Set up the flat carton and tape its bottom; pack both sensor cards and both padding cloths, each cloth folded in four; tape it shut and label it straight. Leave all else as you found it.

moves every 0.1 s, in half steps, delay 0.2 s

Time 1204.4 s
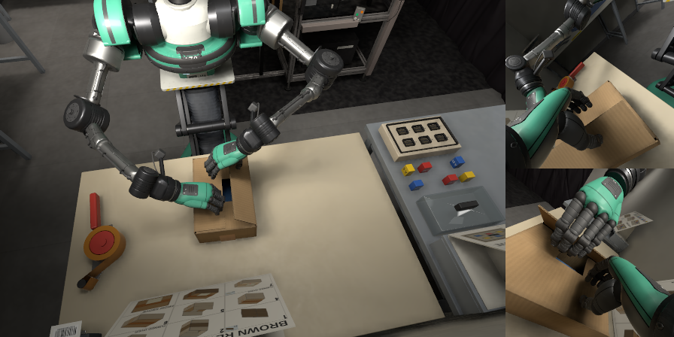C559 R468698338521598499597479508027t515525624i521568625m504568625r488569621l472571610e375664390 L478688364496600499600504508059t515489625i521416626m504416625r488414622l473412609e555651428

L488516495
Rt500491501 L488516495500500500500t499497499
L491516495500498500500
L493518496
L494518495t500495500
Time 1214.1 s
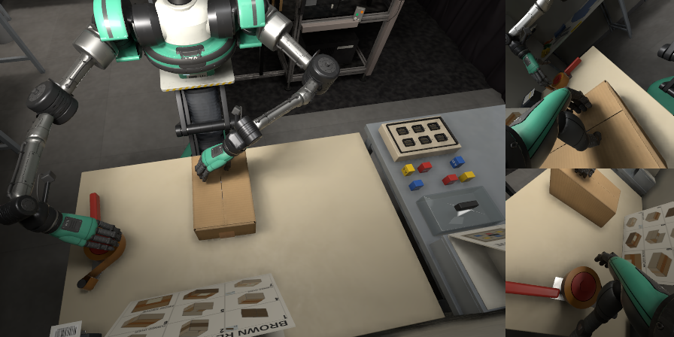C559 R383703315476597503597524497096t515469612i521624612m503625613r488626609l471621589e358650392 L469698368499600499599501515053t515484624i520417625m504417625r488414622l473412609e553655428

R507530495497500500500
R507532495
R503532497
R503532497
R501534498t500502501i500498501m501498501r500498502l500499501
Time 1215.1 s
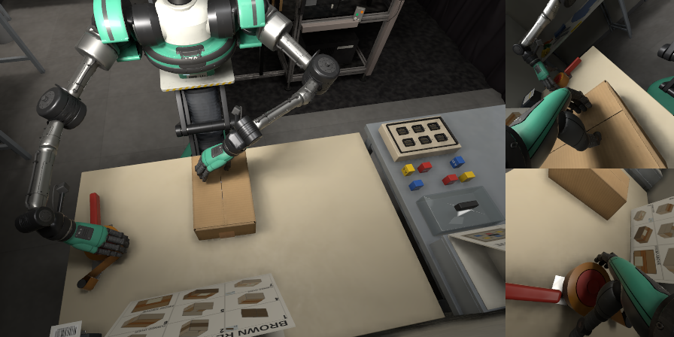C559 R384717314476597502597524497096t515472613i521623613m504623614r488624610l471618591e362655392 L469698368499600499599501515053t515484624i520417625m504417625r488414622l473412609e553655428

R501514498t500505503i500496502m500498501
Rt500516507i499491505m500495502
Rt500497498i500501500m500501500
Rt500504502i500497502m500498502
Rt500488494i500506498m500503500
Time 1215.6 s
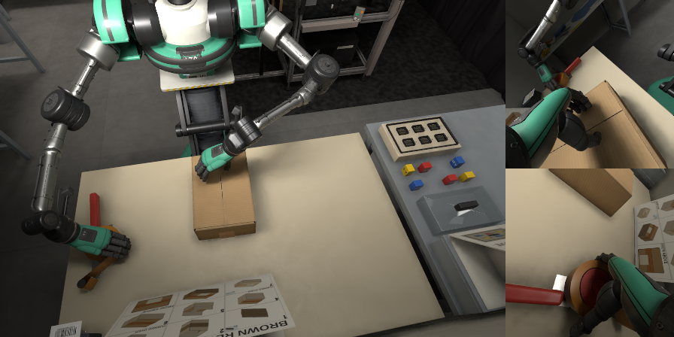C559 R384722314476597502597524497096t515481618i521617616m504620616r488622612l472617592e364657391 L469698368499600499599501515053t515484624i520416625m504417625r488414622l473412609e553655428

Rt500496499i500500501m500499502r500496503l500497503
Rt500499500i500497502m500496503r500494504l500495505
Ri500493504r500493504l500495505
Rt500503502i500499501m500494504r500494504l500495504
R500502500t500502501m500495503r500494503l500495503
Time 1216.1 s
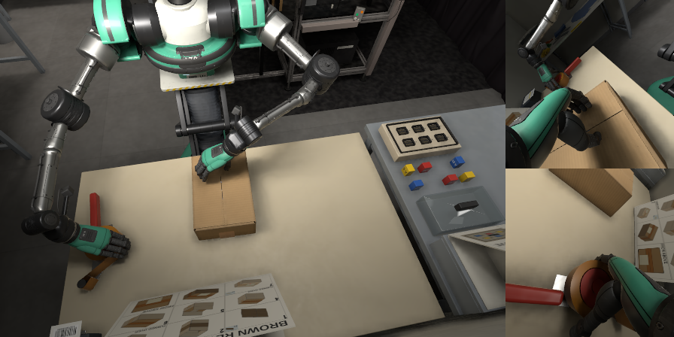C559 R384722314476597501597524497096t515477617i521618617m504619618r488619615l472615595e364657391 L469698368499600499599501515053t515484624i520416625m504417625r488414622l473412609e553655428

Rm500495503r500495503l500494504
Rt500502501m500499500r500494503l500493505
Rt500502502
Rt500504502r500495502l500496502
Rt500506503r500500499l499500500
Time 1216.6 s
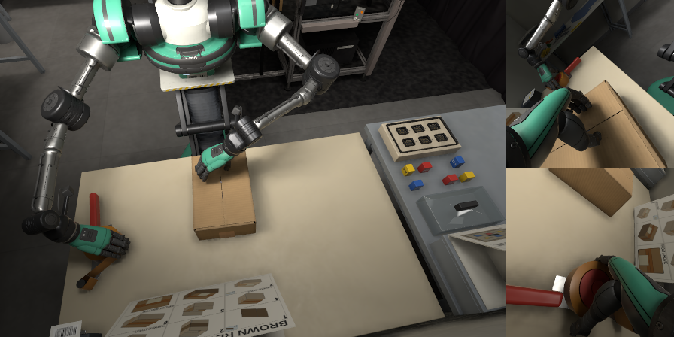C559 R384722314476597501597524497096t515481619i521617618m504613622r488610620l472603603e364657392 L469698368499600499599501515053t515484624i520416625m504417625r488414622l473412609e553655428

Rt500507503r500501500l500501499
Rt500503502i500498501m500501500r500501500l500504498
Rt500515503i500490504m500496501r500499500l500505497
R503502500498500499500t501531504i500483506m500491502r500495501
Rt501543502i500479506m500487502r500493502
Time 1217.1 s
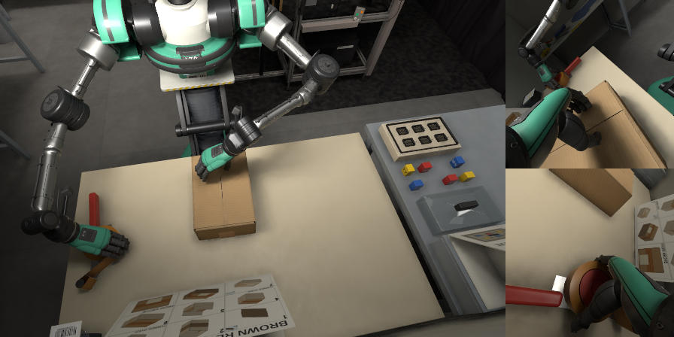C559 R384722314476597501597524497096t515484622i521616618m504613621r487610620l472602603e363657392 L469698368499600499599501515053t515484624i520417625m504417625r488414622l473412609e553655428

R501502498500500500500
Rm500487502r501493502
Rm500486502r501492502
Rl500502499
Ri499482504
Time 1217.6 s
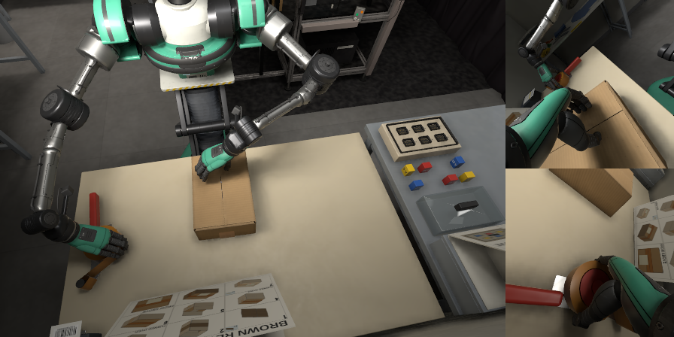C559 R384722314476597501597524497096t516492623i522611621m504612622r487608621l472603603e363657392 L469698368499600499599501515053t515484624i520417625m504417625r488414622l473412609e553655428

hold
R503500500
R503488500t498538501m501486502r502492502
R502472501
R500450503e473480506
R500438506t497537500i498481505m501484502r502490502e471476506
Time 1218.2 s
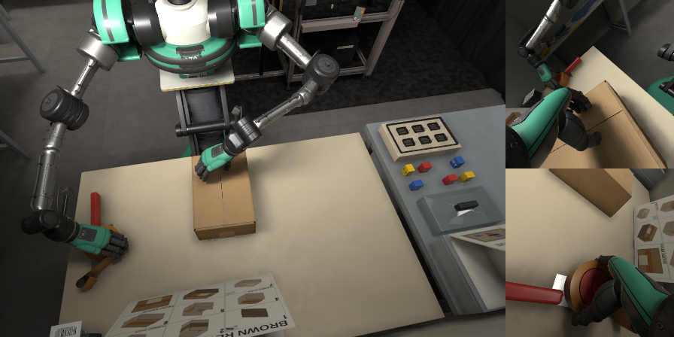C559 R384721314476597501597524497096t517492623i522612620m503613622r487609620l472605602e363657392 L469698368499600499599501515053t515484624i520417625m504417625r488414622l473412609e553655428

R501438508505504497500e482478506
R502444510509508492500e492482501
R506452511515512489500t496535500
R511456512517514486500
R515460513519516485500
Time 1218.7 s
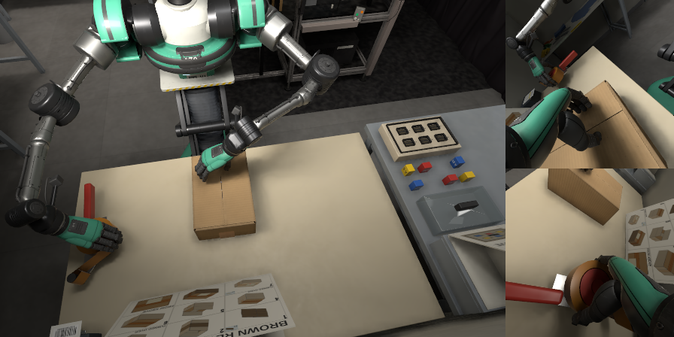C559 R384708316478598504597522495096t516493624i522612620m504613622r487609620l472605602e357652393 L469698368499600499599501515053t515484624i520417625m504417625r488414622l473412609e553655428

R518462516519518485500
R524464515517516486500
R525466514517516486500
R526468512520516486500
R528468511520516486500t497535501i498481505m502483503r503489503
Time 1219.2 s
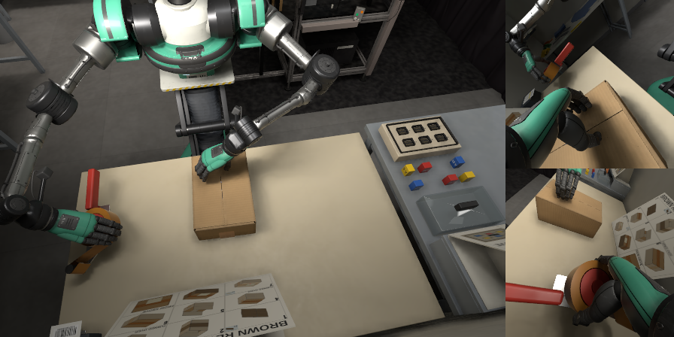C559 R388698320493597521598511483096t515493623i522612620m504613622r487610620l472605602e357650393 L469698368499600499599501515053t515484624i520417625m504417625r488414622l473412609e553655428

R529468506519516485500
R529470504519516485500
R528470501519516485500
R531470498517516486500
R532470496517516486500
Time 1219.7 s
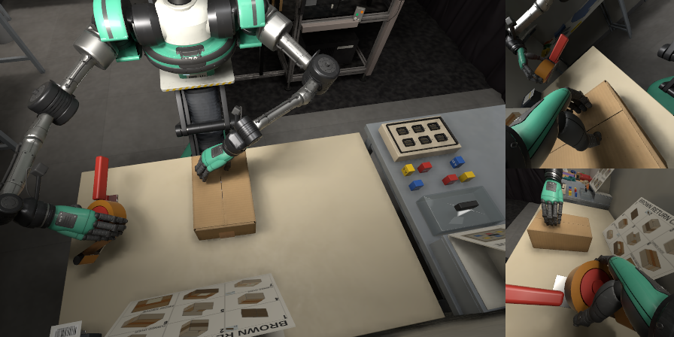C559 R395690323510592537595501470096t513492623i522612620m504613622r487610620l472605602e359650392 L469698368499600499599501515053t515484624i520417625m504417625r488414622l473412609e553655428

R535470496519516485500t501536501i497483505r503488503
R536472495519516485500
R538472493519516485500
R539474492517516486500
R539474492517516486500
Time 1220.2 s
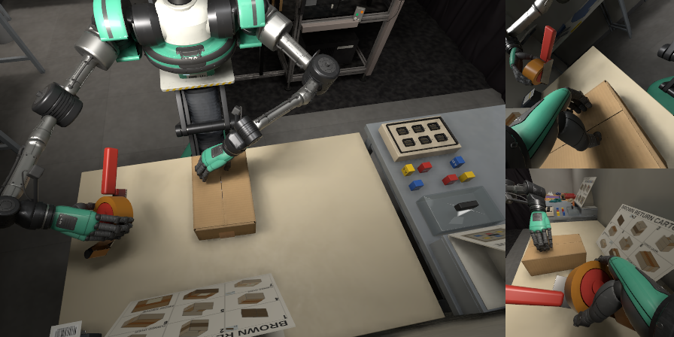C559 R405682323529582549590495456096t513492623i521611620m504613622r487610620l472605602e363650390 L469698368499600499599501515053t515484624i520417625m504417625r488414622l473412609e553655428

R542476491519516485500
R543476493519516485500t502535501m501484502r503488503
R543478490519518485500e503506500
R545480491517516486500
R545482491517516486500
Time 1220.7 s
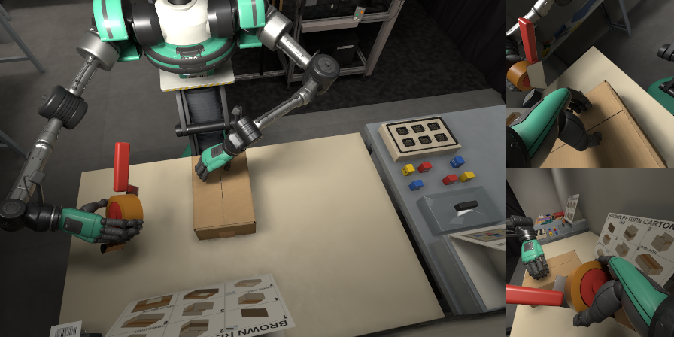C559 R416676321547569556581491443096t514492623i521611620m504613622r487610620l472605602e366651389 L469698368499600499599501515053t515484624i520417625m504417625r488414622l473412609e553655428

R546482490519516485500
R546482487519516485500
R549484487519516485500
R551484484519518485500
R553484482517518486500
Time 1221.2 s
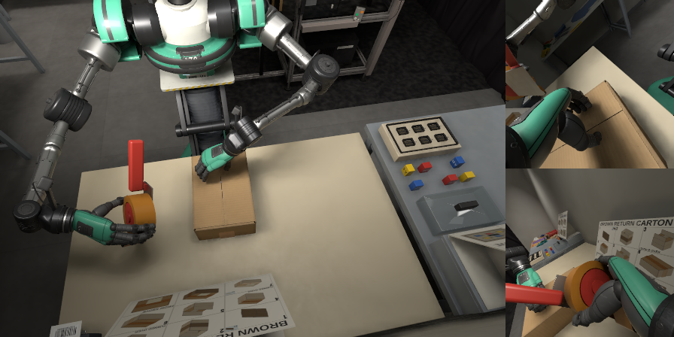C559 R428670319563552558571492430096t515492623i521612620m504613622r487609621l472605602e368654389 L469698368499600499599501515053t515484624i520417625m504417625r488414622l473412609e553655428

R555484479517516486500
R558486479519516485500t500535501i496483504m501483502r503487503
R557486478519516485500
R558488479517516486500
R558490479517516486500
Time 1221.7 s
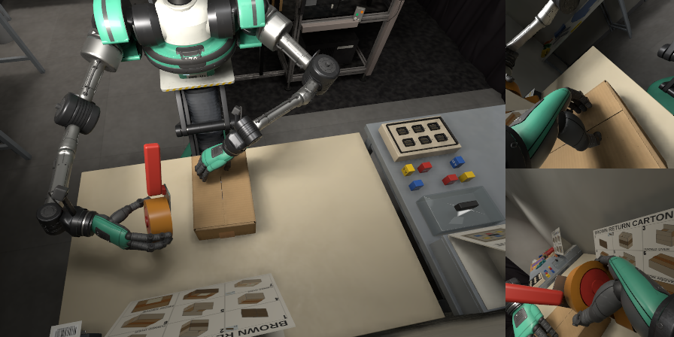C559 R442666314577533555559496419096t515492623i521612620m504613622r487609621l472605602e374658388 L469698368499600499599501515053t515484624i520417625m504417625r488414622l473412609e553655428

R558494482519518485500e518512500
R558498485517516486500e517514502
R559500487516514488500e523516501
R560502489512512489500e530512499
R559504490509510492500
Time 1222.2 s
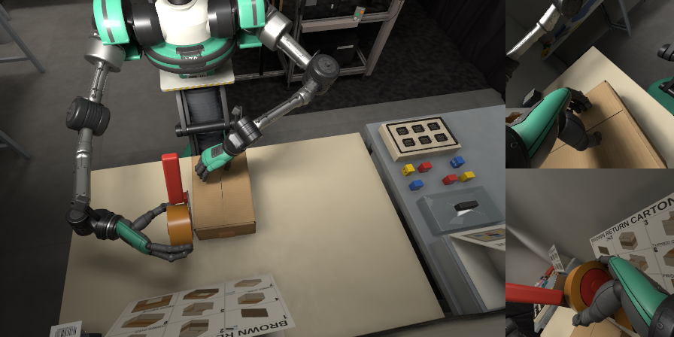C559 R457663308587514547547502412096t515492623i520612620m503613622r486609621l472605602e380660388 L469698368499600499599501515053t515484624i520417625m504417625r488414622l473412609e553655428

R560506492508508494500
R559508493508508494500
R556508493508508494500
R549510495507506495500t499534501i497484504r504486503
R537508497505504497500
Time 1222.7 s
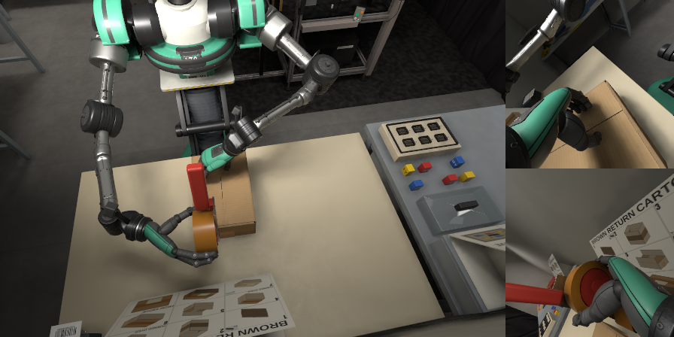C559 R473664306592503540540507408096t515492623i520612620m503613622r486609621l472605602e389662388 L469698368499600499599501515053t515484624i520417625m504417625r488414622l473412609e553655428

R525504498
R513502498501502498500
R506500500
hold
hold
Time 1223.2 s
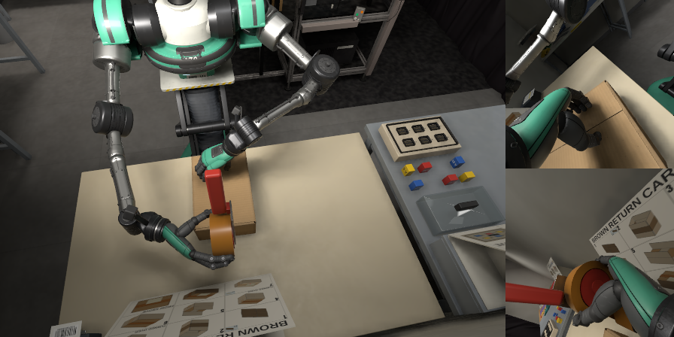C559 R482666305593499537537510407096t514492623i520612620m503613622r486609621l472605602e396662388 L469698368499600499599501515053t515484624i520417625m504416625r488414622l473412609e553655428

R502504501
R502512501
R500520503
R500526503503500500500
R502530504
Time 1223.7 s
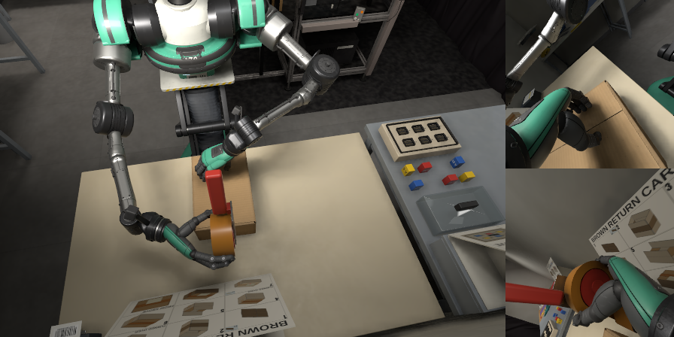C559 R482667305593498536536510407096t514492623i520612620m503613622r486609621l472605602e396663388 L469698368499600499599501515053t515484624i520417625m504416625r488414622l473412609e553655428

R502528504t498534501r505486503
R502526504
R499528504
R500530506501498498500
R500528506
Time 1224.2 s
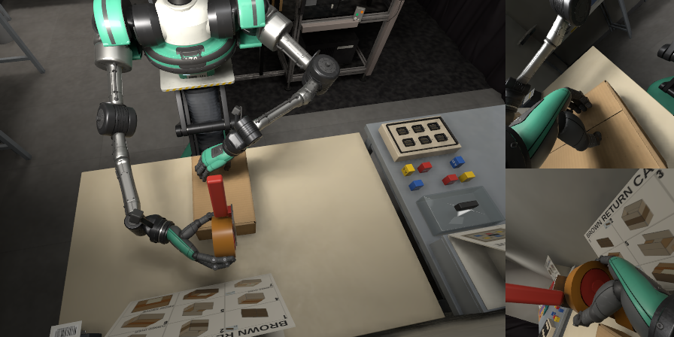C559 R482675306593498536536510407096t514492623i520612620m503613622r487609621l472605602e398665389 L469698368499600499599501515053t515484624i520417625m504416625r488414622l473412609e553655428

R502524504
R500522503
R500516503
R502510501
hold
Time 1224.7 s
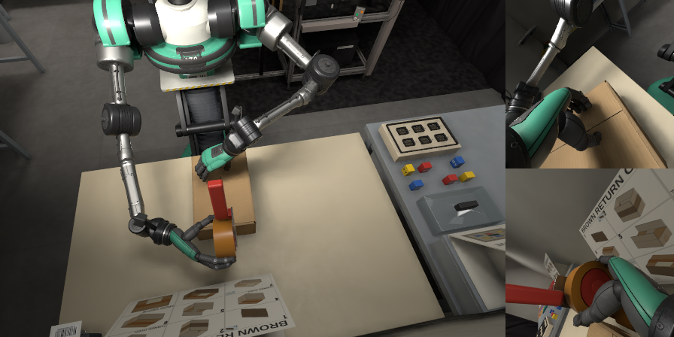C559 R481682307593497537537511408096t513492623i520612620m503613622r487609621l472605602e401666390 L469698368499600499599501515053t515484624i520417625m504416625r488414622l473412609e553655428

Rt500533501i497485504m502482502r504485503
hold
hold
R500500500
R500500503
R499500504
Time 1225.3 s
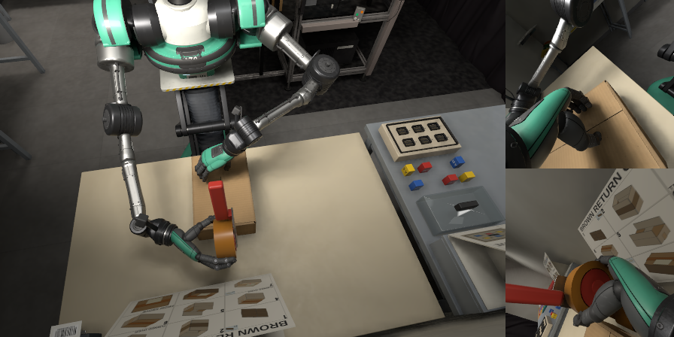C559 R481683308593497537537511408096t514492623i520612620m503613622r487609621l472605602e402666390 L469698368499600499599501515053t515484624i520417625m504416625r488414622l473412609e553655428

R500498506
R500498506
R500500506
R499500504
R500500506502500501500
